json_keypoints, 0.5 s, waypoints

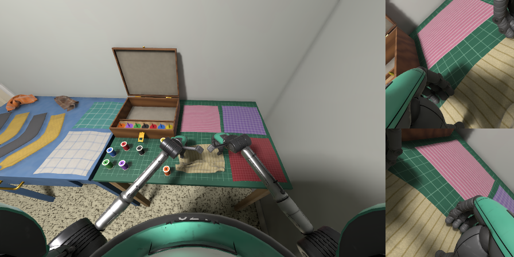R 451 -126 24, 0 3 -100, 97 24 1, 46, tips 15 16 124, 21 78 125, 4 78 125, -13 78 122, -27 80 109. L 434 48 23, -1 -2 -100, -99 10 1, 46, tips 15 -16 124, 21 -77 126, 4 -77 125, -13 -78 122, -27 -80 109. Base. Head 0 48. Camera 92 0 611, 65 0 -76, 0 -100 0
{"right": {"points": [450.6, -129.4, 144.1, 418.4, -134.2, 23.9, 482.8, -118.2, 24.4], "thumb": [15.0, 16.5, 124.2], "index": [21.3, 77.7, 125.4], "middle": [4.0, 77.9, 125.0], "ring": [-12.5, 77.7, 121.9], "little": [-27.5, 80.3, 109.4]}, "left": {"points": [435.1, 50.4, 143.3, 401.2, 51.7, 23.5, 466.7, 45.0, 23.0], "thumb": [15.2, -16.3, 124.2], "index": [20.9, -77.2, 125.6], "middle": [3.8, -77.0, 125.4], "ring": [-12.6, -78.1, 122.0], "little": [-27.2, -80.1, 109.2]}, "base": [0.0, 0.0, 0.000], "head": [0.000, 0.839]}

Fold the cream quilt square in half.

{"right": {"points": [449.5, -129.4, 136.8, 417.5, -134.2, 16.6, 482.0, -118.2, 17.1], "thumb": [15.1, 16.5, 124.0], "index": [21.3, 77.8, 125.1], "middle": [3.9, 77.6, 125.0], "ring": [-12.5, 77.6, 121.9], "little": [-27.8, 80.9, 109.5]}, "left": {"points": [434.5, 50.2, 136.4, 400.8, 51.5, 16.6, 466.2, 44.8, 16.2], "thumb": [15.4, -16.3, 124.2], "index": [21.0, -77.0, 125.6], "middle": [3.8, -77.0, 125.5], "ring": [-12.6, -77.9, 122.0], "little": [-27.1, -80.0, 109.2]}}
